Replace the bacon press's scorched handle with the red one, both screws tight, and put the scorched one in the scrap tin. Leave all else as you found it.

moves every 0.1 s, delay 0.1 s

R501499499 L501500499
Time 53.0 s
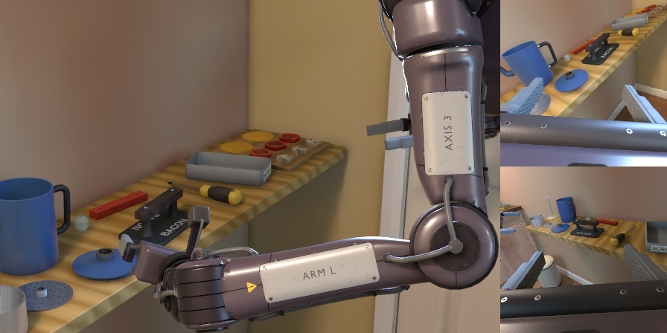C519 R561619634402513483484508598110e637536659 L467633533470519594590538521110e558596461

R501499499486502498500 L500499499496503514500
R501498499464505494500 L500498499489507535500
R500497499450507492500 L501497499485509548500
R500497499447507491500 L501498499484510551500
R501497499447507492500 L501497499485510551500
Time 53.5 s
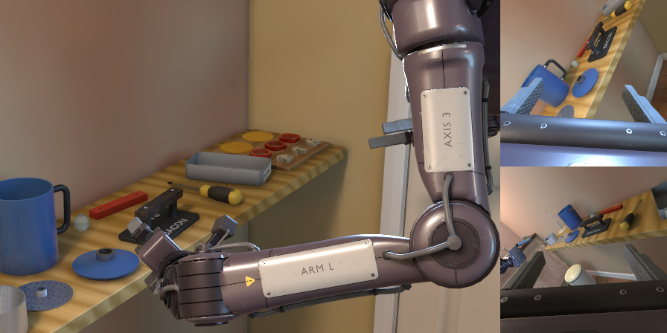C519 R561618634402513484495561579110e637536659 L467632533470519594558581502110e557594457

R501497499447507492460 L501497499485510551500
R499499498461505492460 L500498499484510552500
R496502497485502494460 L500498499484510552500
R491505497501500494500 L501497499484510551500
R487508495507498491460 L501497499484510551500
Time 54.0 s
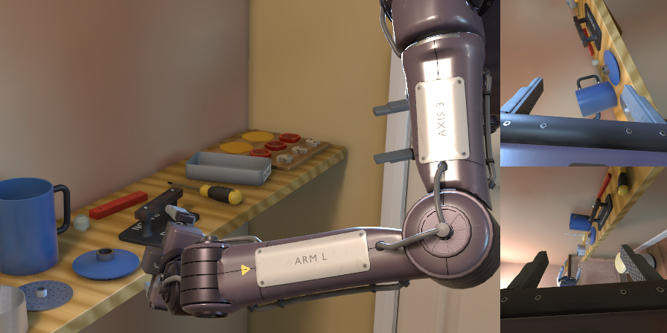C519 R559618634403517483511595528093e636534660 L467631533470518594464589471110e554588447

R485510494510497488464 L501498499484510552500
R483511494511496487500 L501498499484510551500
R482511494511496487500 L500497499484510551500
R483512493511496487500 L500497499484510552500
R484512493512496487500 L501497499484510552500
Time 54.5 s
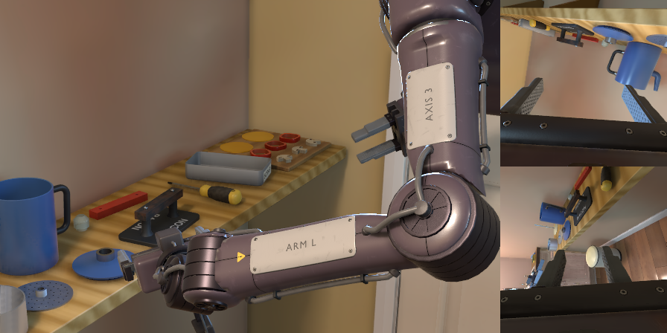C519 R550625631410541483529584546050e630527663 L467630533470519594405508468110e550581439

R484511494512497487500 L501498499484510551500
R484511495511497487500 L501498499484510551500
R484511495511496486500 L501497500484510552460
R483510495511496486500 L504498503488508539460
R484510495511497487500 L509498508493506519460
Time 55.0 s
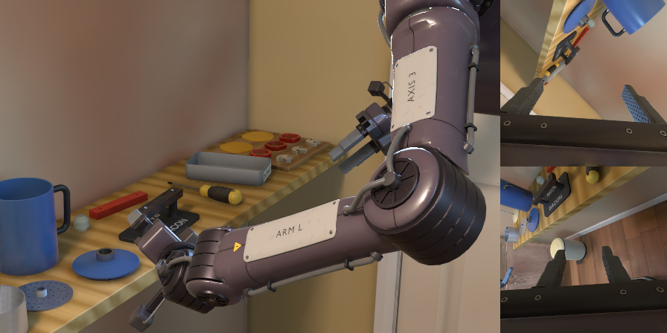C519 R540631628425565489544562565050e629525664 L467629533470519594440420497110e543572433

R485511495511497487500 L518498518494506508500
R486511495511497487500 L527498527492507508500
R486510496511496487500 L533499534491509509460
R485510496511496486500 L535499537490510510461
R484510496511497486500 L535499538490510511500
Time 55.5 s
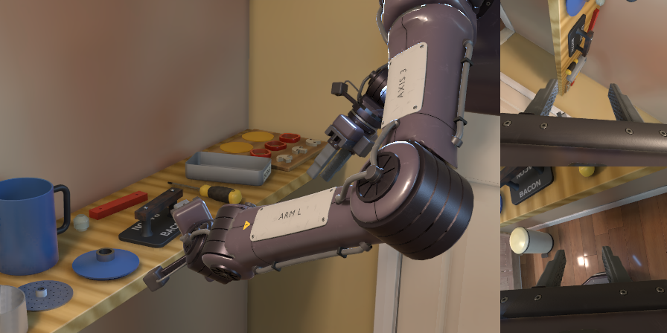C519 R531637626443582501551535579050e635546658 L480629547479528594458411517063e539571432

R485510496511497486500 L535499537490510510500
R486510496510496487500 L536498537489510510500
R487509495510496488500 L536498537489510511500
R490507496508497490500 L535499535490510510500
R494504497506498493500 L533499533490509510500
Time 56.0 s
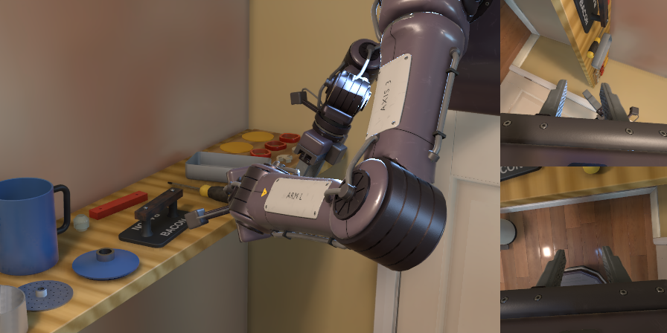C519 R522642624463592515551506586050e621575649 L499628568489543589482411541046e535577438

R498502498503499496500 L527498527492508508500
L519498518495506505500
L511500509497503503500
R501500500 L505500503
hold
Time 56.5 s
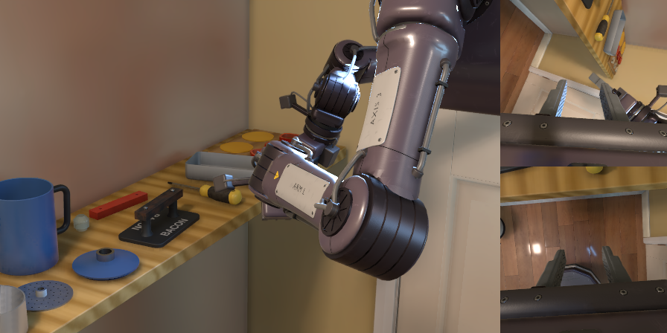C519 R521643623467593518550500587050e614581645 L509628580494552585497415552046e533584447

hold
hold
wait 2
R502499499 L501499499
hold
hold
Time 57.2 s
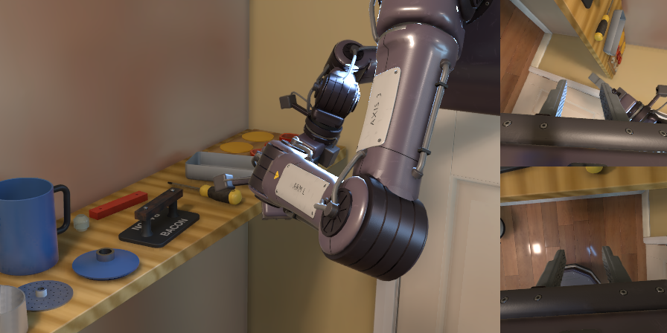C519 R521643623467593518550500587050e614581645 L509628579494552585496415552046e533585447

R501499499
R501496499 L501497499
R501489499e499494496 L501490499e501492500
R501481499e500485497 L501481499e501483501
R501477499e499480498 L501477499e500479501
R501478499e498481499 L501478499e499479501
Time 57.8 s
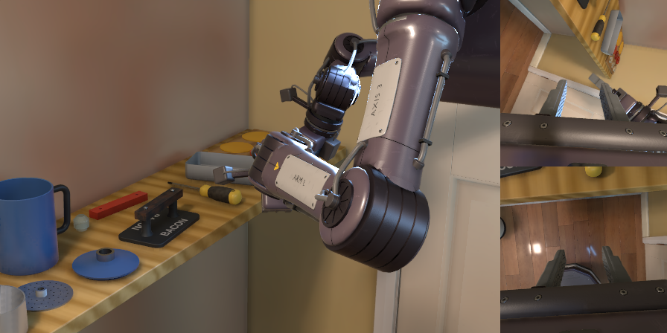C519 R521639623467593518550500587050e614578644 L509623579494552585496415552046e533581447

R500482499e499480500 L501482499e500481501
R500490500e499486501 L501490500e500488501
L501498500
hold
hold
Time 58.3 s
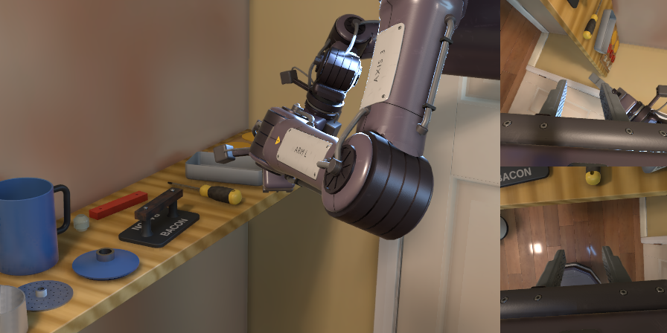C519 R521631623468593518550500587050e614570644 L509616579494552585496415552046e534573447

hold
hold
L501499499 B503500499
B511500497
B521499495
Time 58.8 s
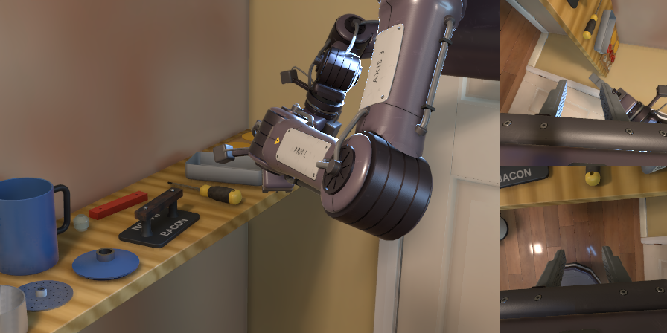C519 R521631624467593518550500587050e614570644 L509616580494552585497415552046e533573447

B531498493
B539498492
B544498490
B548497489
B549497489
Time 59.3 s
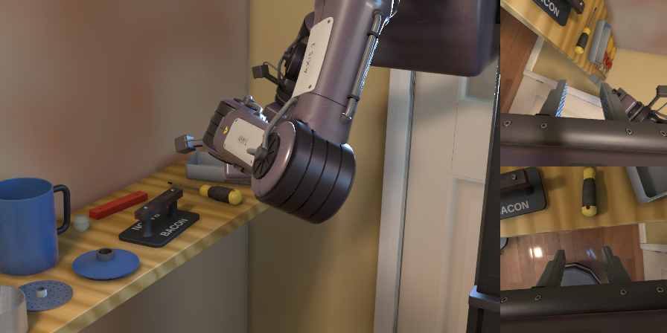C519 R506631636468593519553500585050e601570652 L492616592497552585498415552046e515573457

B549497489
B546498490
B541498491
B535498492
B527499493
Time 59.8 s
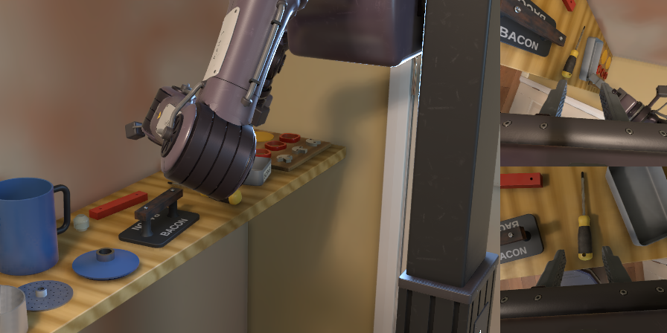C519 R488632652469593520556500583050e584570665 L472616609500552585500415552046e490573473

B518499496
B508500498
hold
hold
hold
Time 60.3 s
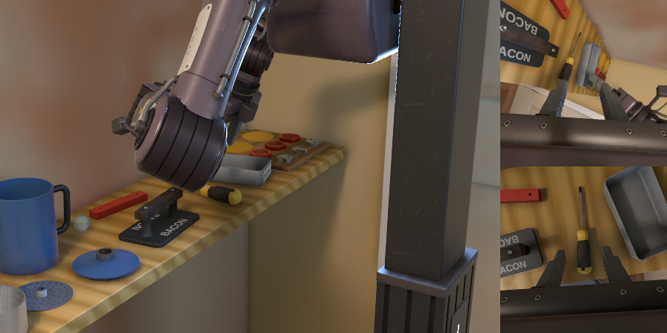C519 R484631655469593521557500582050e578570669 L468616613501552585501415552046e481573478

hold
R498501501
hold
hold
hold
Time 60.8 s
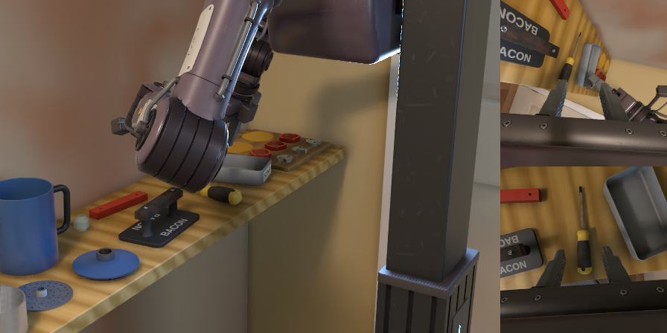C519 R483632656469593521557500582050e578570669 L468616613501552585501415552046e481573479

R500504500500500499500 L500499498
R497511501499500498500 L498498497
R494521503497501496500 L497498497
R492529504496502495500 L497499498
R491533505495502494500
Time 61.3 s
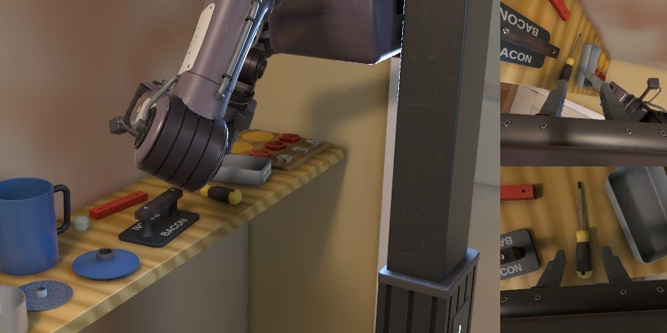C519 R481638657474595518558500582050e575572668 L467616612501552585501415552046e481572478

R492534505496501494500 L500499499
R493531504497501495500
R495526503498501497500
R497519501
R500513501
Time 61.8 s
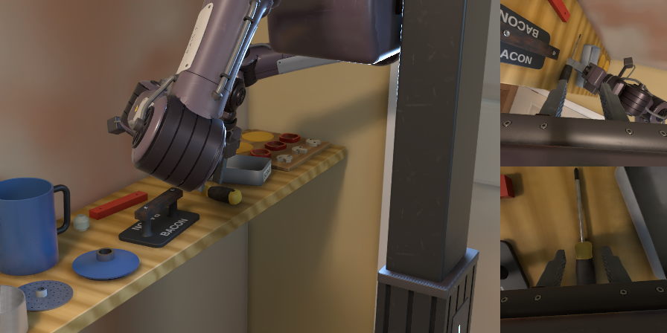C519 R477655659483598513560500580050e566576665 L466616612501552585501415552046e480572478

R500508500500500500500
R501505500
hold
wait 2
R500499499500500500460
R500499499500500500460
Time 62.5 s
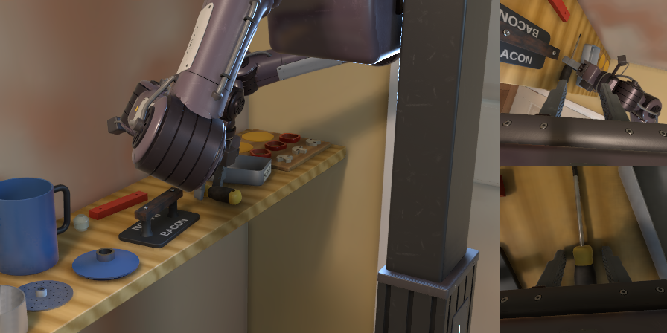C519 R477659659483598513560500580050e565576665 L466616612501552585501415552046e480572478

R501499500500500500460
hold
hold
R500499499500500500464
hold
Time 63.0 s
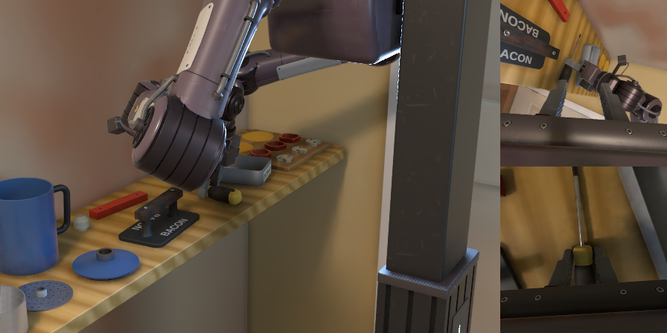C519 R477659659483598513560500580026e565576665 L466616612501552585501415552046e480572478

hold
hold
R501500500
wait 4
R501493500
R501486499
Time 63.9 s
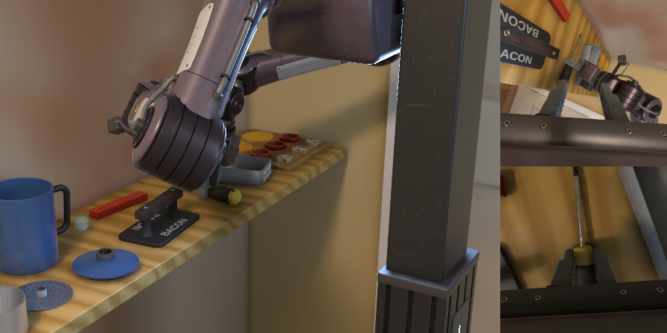C519 R477659659483598513560500580026e565576665 L466616612501552585501415552046e480572478

R501478499498503500500
R501473497497506499500e493507491
R500474495495510497500e485510487
R499478493493513496500e477504495 L501500498
R496481491493514497500e472486518
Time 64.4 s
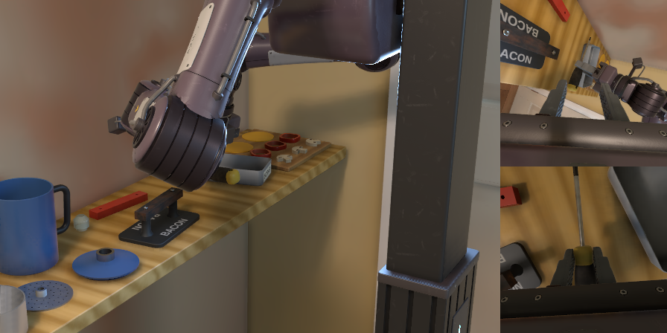C519 R477647658487599508568503573026e562578662 L466616612501552585501415552046e480572478

R495483489492515496500e470468536
R497485488492516495500e470464535 L501499500
R498486487492517495500e474469525
R497488485491517496500e477476515
R495488484491516496500e480482509
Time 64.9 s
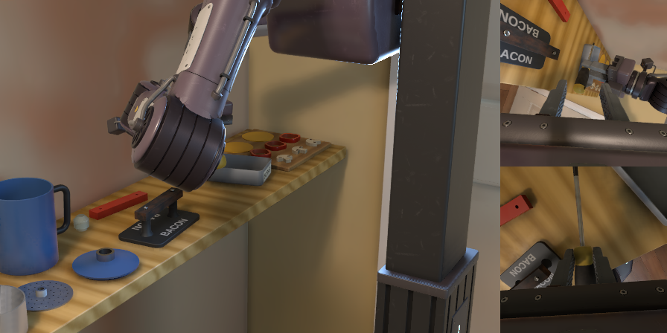C519 R474639652495600497587506549026e548565675 L466616612501552585501415552046e480572478

R494490483492516496500e481487504
R493491482492516496500e483491501
R492492481492516496500e484493500 L501500499
R492493481492515496500e486494500
R492494482493515497500e488494500
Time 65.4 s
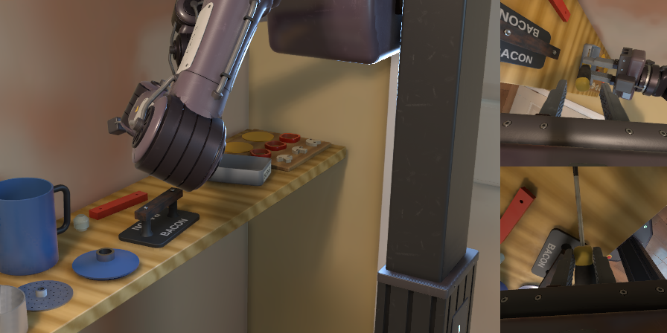C519 R470634642500598482598504519026e539558678 L466616612501552585501415552046e481572478

R493495483493514497500e490494500
R495496487495510498500e492495500
R498497492497506499500e495496500
R500498496498503499500
hold
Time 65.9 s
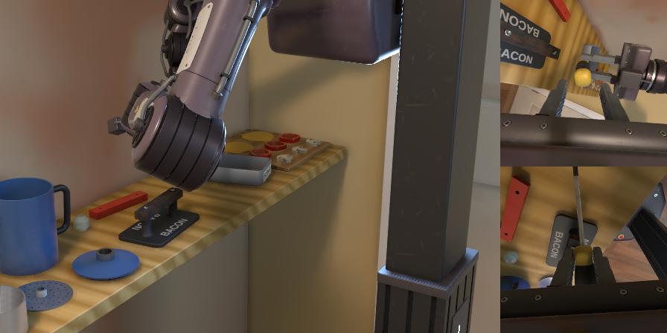C519 R467632635500596473600500500026e535555678 L466616612501552585501415552046e481572478

hold
L502501503
L503504507
L503509513
L502512519
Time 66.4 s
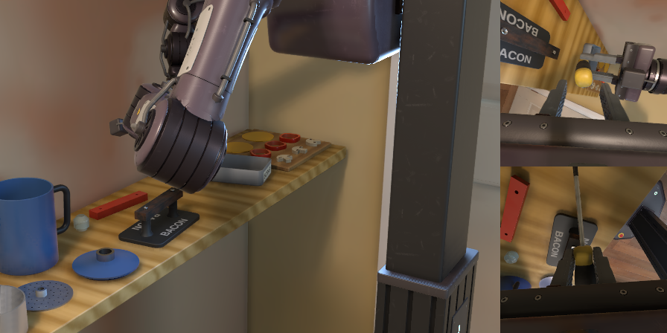C519 R467632635500596472600500499026e535555678 L467617614501552585501415552046e481573479

L502514523500499500500
L501515524
L502514523
L501511520
L501509514
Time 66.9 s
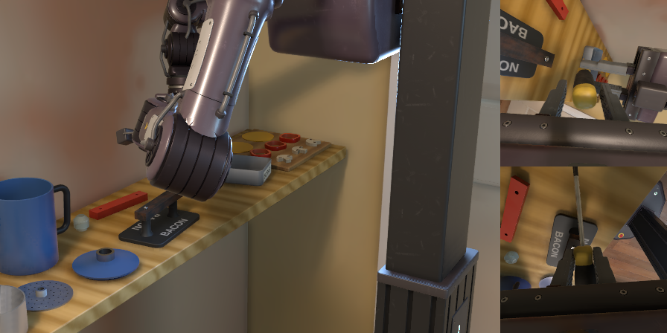C519 R467632635500596472600500499026e535555678 L467625627500552585500415552046e482581491

L501505509
L502502504
hold
hold
L500499499500500500460
L500499499500500500460
